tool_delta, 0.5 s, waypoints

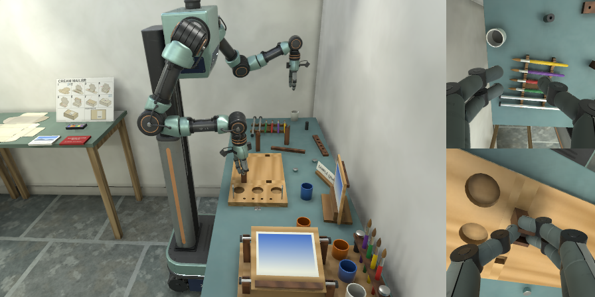R 40 688 1052, 6 99 12, -31 -10 95, 1, tips 0 -9 144, 12 5 144, -12 14 147. L 366 524 1657, 0 100 0, -10 0 -100, 40, tips 0 29 146, 12 -28 147, -12 -28 147. Base. Camera 767, -3 48 88, 100 6 0

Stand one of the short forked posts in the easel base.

R502499512500500500499t500524486i500485492m500475488 L500500500500500500501t500501500i500500500m500500500 B500500500
